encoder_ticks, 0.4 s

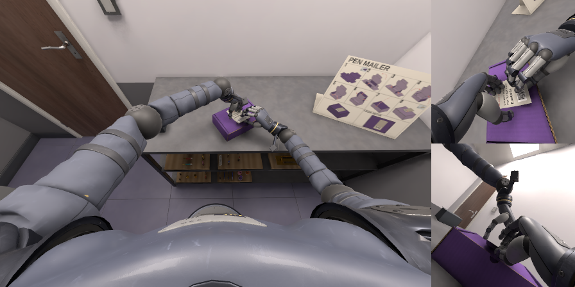R joints 15 31 -23 69 -30 50 62, 576 -170 898, 53 70 -47, 28 38 88, 21, tips 16 26 124, 20 62 125, 4 62 125, -13 63 122, -27 65 109. L joints 67 -4 -83 48 65 -50 11, 614 -126 887, -11 2 -99, -72 69 10, 53, tips 15 -14 125, 21 -86 125, 4 -79 125, -13 -81 122, -27 -82 109. Torso joints 765. Base. Head -3 60. Camera 113 -2 1459, 50 -3 -87, -5 -100 0
2221,2396,1782,2833,1710,2622,2756,21,16,26,124,20,62,125,4,62,125,-13,63,122,-27,65,109,2816,2003,1109,2599,2790,1475,2172,53,15,-14,125,21,-86,125,4,-79,125,-13,-81,122,-27,-82,109,765,0,0,2048,2014,2734

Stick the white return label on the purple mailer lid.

2204,2416,1789,2865,1716,2613,2767,25,14,25,124,21,65,126,4,65,125,-13,65,121,-28,68,109,2811,1989,1108,2566,2801,1470,2152,59,15,-14,125,21,-83,125,3,-92,128,-13,-81,122,-27,-82,109,764,0,0,2048,2014,2734
